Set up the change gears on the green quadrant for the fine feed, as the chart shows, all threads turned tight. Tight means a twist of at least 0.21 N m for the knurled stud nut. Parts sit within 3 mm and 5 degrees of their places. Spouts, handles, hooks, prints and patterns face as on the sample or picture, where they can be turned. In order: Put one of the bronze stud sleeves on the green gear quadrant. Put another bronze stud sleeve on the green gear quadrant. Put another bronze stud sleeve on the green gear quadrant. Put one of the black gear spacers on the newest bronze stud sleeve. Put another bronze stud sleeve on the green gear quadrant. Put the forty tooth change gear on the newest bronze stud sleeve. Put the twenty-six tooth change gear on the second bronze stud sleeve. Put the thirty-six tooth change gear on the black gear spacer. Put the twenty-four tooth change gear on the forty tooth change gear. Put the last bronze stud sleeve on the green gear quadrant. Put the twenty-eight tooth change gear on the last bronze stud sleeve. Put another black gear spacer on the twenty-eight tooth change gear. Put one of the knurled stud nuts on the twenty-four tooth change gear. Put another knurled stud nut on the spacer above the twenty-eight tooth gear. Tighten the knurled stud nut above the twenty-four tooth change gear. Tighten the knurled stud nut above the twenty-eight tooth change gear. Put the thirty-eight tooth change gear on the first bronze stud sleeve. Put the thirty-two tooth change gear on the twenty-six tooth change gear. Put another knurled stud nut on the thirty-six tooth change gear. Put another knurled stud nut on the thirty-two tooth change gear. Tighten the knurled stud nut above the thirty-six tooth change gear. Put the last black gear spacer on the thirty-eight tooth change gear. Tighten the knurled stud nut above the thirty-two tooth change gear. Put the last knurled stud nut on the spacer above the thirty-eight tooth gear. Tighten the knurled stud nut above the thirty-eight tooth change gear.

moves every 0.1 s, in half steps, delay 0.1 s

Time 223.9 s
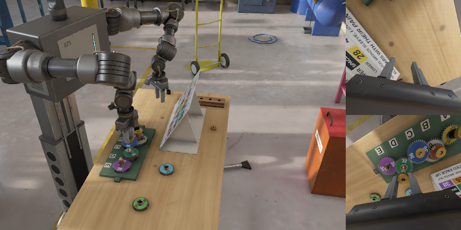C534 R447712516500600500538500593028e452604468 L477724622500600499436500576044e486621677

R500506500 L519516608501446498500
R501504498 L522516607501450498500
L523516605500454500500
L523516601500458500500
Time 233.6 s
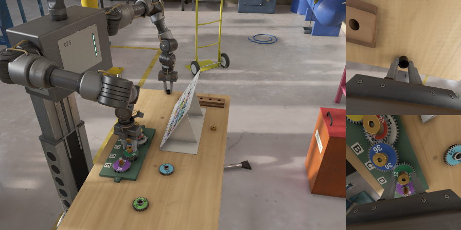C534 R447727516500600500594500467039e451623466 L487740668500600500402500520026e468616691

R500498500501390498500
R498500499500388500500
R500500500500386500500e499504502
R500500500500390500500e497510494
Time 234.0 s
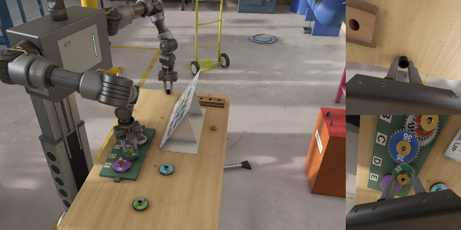C534 R447727516500600500587500549039e451621467 L487740667500600500402500520026e468616691

R498500499500390500500
R498498499500412500500
R500498500500456500500
hold
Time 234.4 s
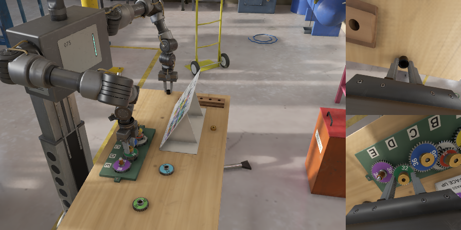C534 R446726516500600500530500595039e451621467 L487740668500600500402500520026e468616691

hold
hold
R500500500500500500461
hold
hold
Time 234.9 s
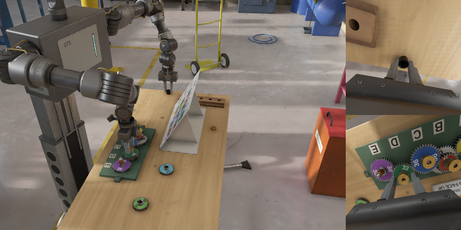C534 R447726516500600500525500597039e452621467 L487740668500600500402500520026e468616691

hold
hold
hold
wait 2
R500500500500546500500
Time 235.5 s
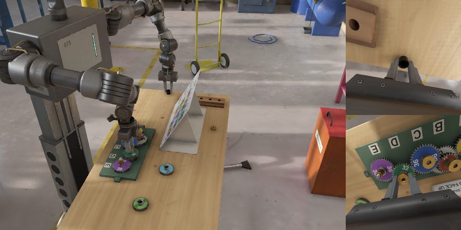C534 R447726516500600500525500597026e452621467 L487740668500600500402500520026e468616691

R500500500500594500500
R500500500500612500500
R500500500500612500500
R500500500500612500500
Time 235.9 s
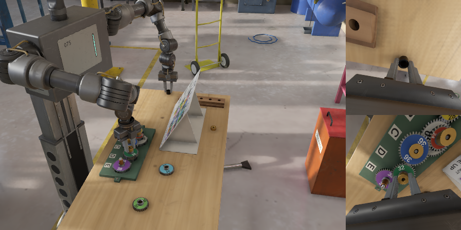C534 R447726516500600500578500562026e451624465 L487740668500600500402500520026e468616691

R500500500500612500500
R500500500500612500500
R500500500500612500500
R500500500500612500500e494518494
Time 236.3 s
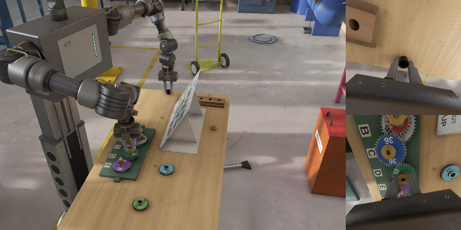C534 R447726516500600500599500484026e449629462 L487740668500600500402500520026e468616691

R500500500500614500500
R500500500500612500500e500502500
R500500500500612500500e504492502
R500500500502612501500
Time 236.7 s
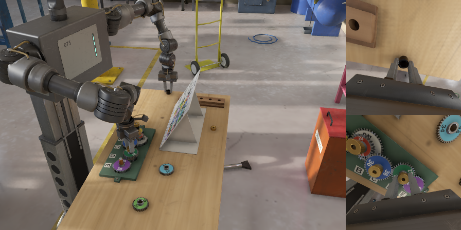C534 R447726516500600500553500415026e448632462 L487740668500600500402500520026e468616691

R500500500502612501500e497504496
R500500500502612501500e502492501
R500500500502610501500
R500500500502612501500e495510493
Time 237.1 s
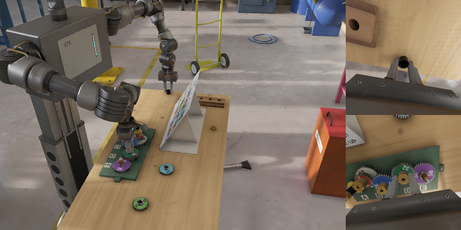C534 R447727516500600500474500403026e448631462 L487740668500600500402500520026e468616691

R500500500502614501500e500496496
R500502500500614500500e502496501
R500502500500614500500
R500502500500612500500e502496501
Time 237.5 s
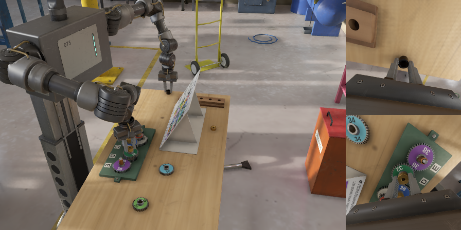C534 R447727516500600500411500455026e448632462 L487740668500600500402500520026e468616691

R500502500500612500500e504490502
R500502500500612500500
R500502500500612500500e499504497
R500502500500612500500e503494499
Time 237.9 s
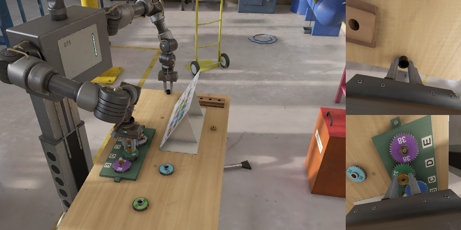C534 R447727516500600500407500537026e448632462 L487740668500600500402500520026e468616691

R500502500500610500500
R500502500500612500500
R500502500500606500500e494516494
R500502500500566500500
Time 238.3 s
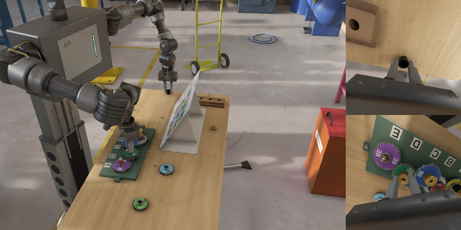C534 R447727516500600500473500596026e447634461 L487740668500600500402500520026e468616691

hold
R500500500500504500500
hold
hold
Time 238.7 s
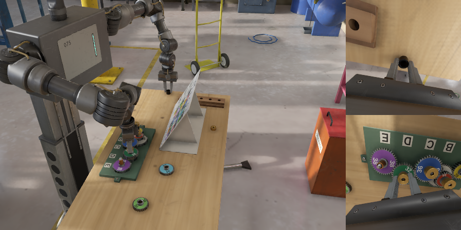C534 R447727516500600500483500599026e447634461 L487740668500600500402500520026e468616691

R500500500500498500513
hold
hold
hold
R498500499500492500500
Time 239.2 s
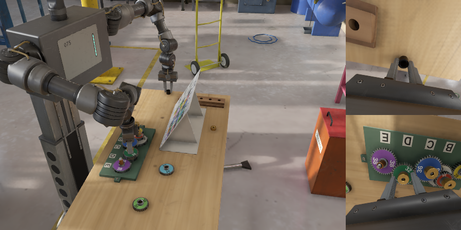C534 R447727516500600500483500598039e447634461 L487740668500600500402500520026e468616691

R498500499500454500500
R500500500500412500500
R500500500500392500500
R501500498500388500500e508478506
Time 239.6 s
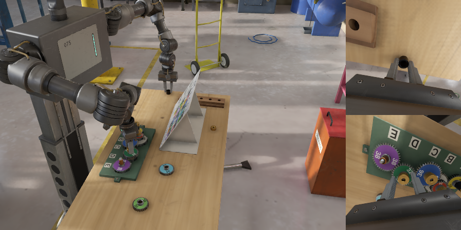C534 R446727517500600500443500582039e448633462 L487740668500600500402500520026e468616691

R501500498500388500500
R500500500500388500500
R500500500500388500500e509476509
R500500500500390500500
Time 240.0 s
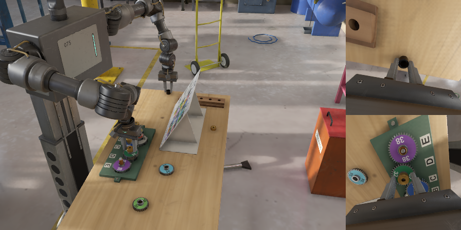C534 R447727516500600500402500522039e449629463 L487740668500600500402500520026e468616691

R500500500500388500500
R498500499500388500500e508476511
R500498500500388500500
R500498500500388500500e501496498
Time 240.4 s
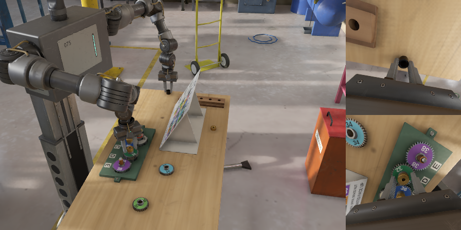C534 R447727516500600500424500435039e451623466 L487740668500600500402500520026e468616691

R498500499500388500500
R499500497500388500500
R500500500500388500500e499502497
R500500500500388500500
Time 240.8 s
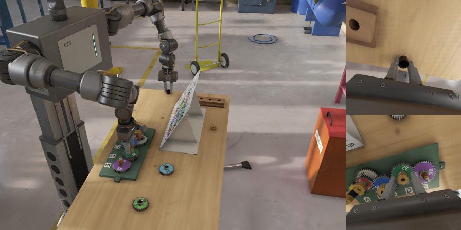C534 R447727516500600500498500400039e451623466 L487740667500600500402500520026e468616691

R500500500500390500500
R500500500500388500500e498504495
R500500500500388500500
R498500499500390500500e500500500
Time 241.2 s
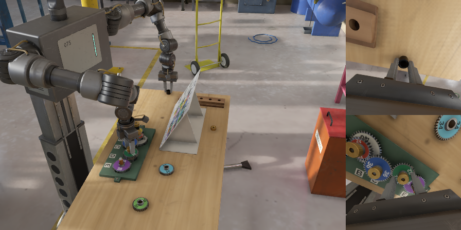C534 R447727516500600500566500425039e451623466 L487740668500600500402500520026e468616691

R498500499500388500500e498504495
R500500500500388500500
R500500500500388500500e502494501
R500500500500388500500e499502497
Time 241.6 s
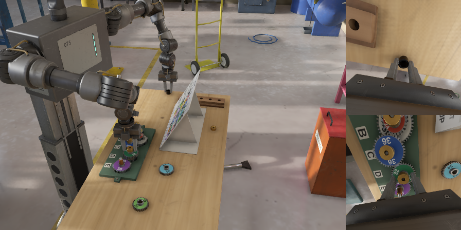C534 R447727516500600500600500498039e451623466 L487740668500600500402500520026e468616691

R500500500500388500500
R500500500500390500500
R500500500500388500500
R500498500500394500500
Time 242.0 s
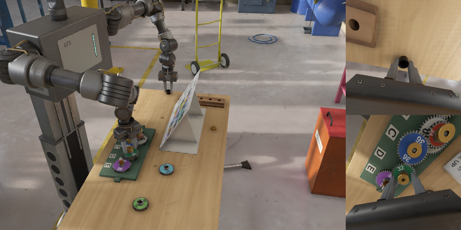C534 R447727516500600500569500572039e452622467 L487740668500600500402500520026e468616691

R498500499500434500500
R500500500500476500500
hold
hold
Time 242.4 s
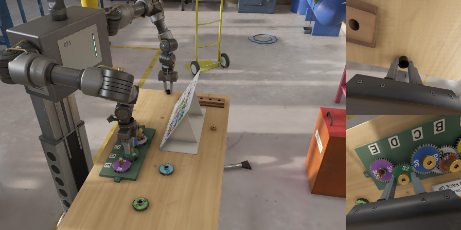C534 R446727516500600500525500597039e452619469 L487740668500600500402500520026e468616691

R500500500500502500461
hold
hold
hold
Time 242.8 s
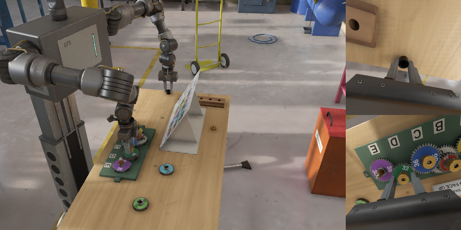C534 R447727516500600500526500597039e452619469 L487740668500600500402500520026e468616691

hold
hold
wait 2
R498500499500546500500
R498500499500592500500
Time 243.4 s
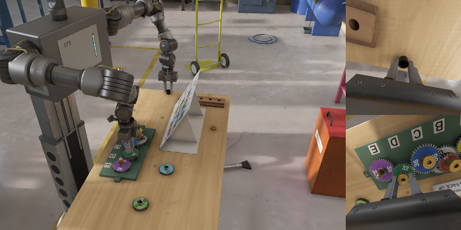C534 R447727516500600500526500597028e452619469 L487740668500600500402500520026e468616691

R498500499500610500500
R498500499500612500500
R500500500500612500500
R500500500500612500500
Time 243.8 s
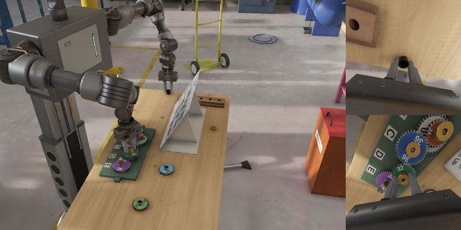C534 R447727516500600500585500553028e451624466 L487740668500600500402500520026e468616691

R500500500500612500500
R500500500502612501500
R500500500502612501500
R500500500500612500500e495514493
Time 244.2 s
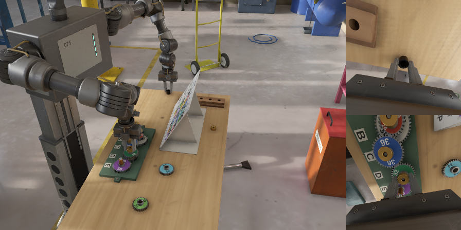C534 R447727516500600500596500473028e449629463 L487740668500600500402500520026e468616691

R500500500500612500500
R500500500500612500500
R500500500500612500500e501498498
R500500500500612500500e504492502
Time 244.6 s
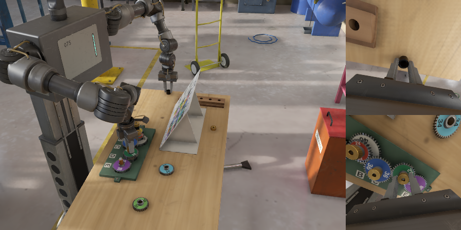C534 R447727516500600500545500411028e448633461 L487740668500600500402500520026e468616691

R500500500500610500500
R500500500500612500500e499502497
R500500500500612500500e503492499
R500500500500612500500
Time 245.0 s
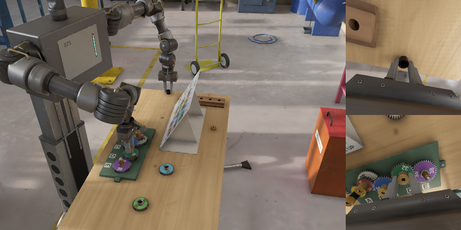C534 R447727516500600500463500407028e448632462 L487740668500600500402500520026e468616691

R500500500500614500500e497508494
R500500500500612500500e503492499
R500500500500612500500
R500500500500614500500e498502495
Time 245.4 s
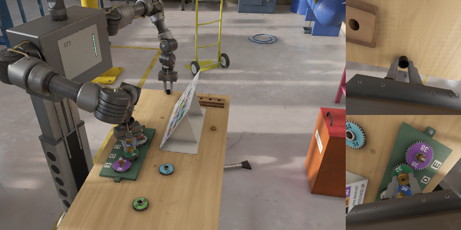C534 R447727516500600500407500464028e448632462 L487740668500600500402500520026e468616691

R500500500500612500500e503492499
R498500499500612500500e502494501
R500500500500612500500
R500500500500612500500e500500500
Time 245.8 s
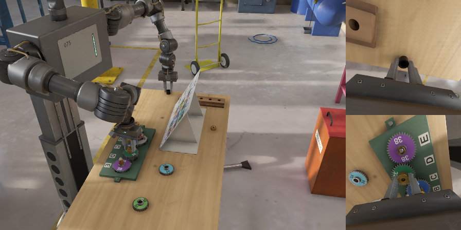C534 R447727516500600500411500546027e448632462 L487740668500600500402500520026e468616691

R500500500500614500500e502496501
R498500499500608500500
R498500499500570500500
R500500500500526500500
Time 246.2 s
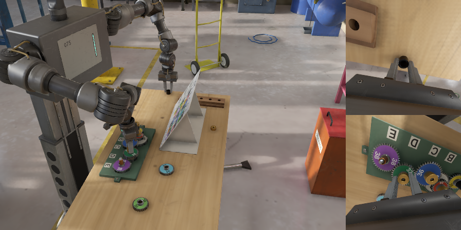C534 R447727516500600500472500596028e447633461 L487740668500600500402500520026e468616691

hold
hold
R500500500500500500512
Re502496501
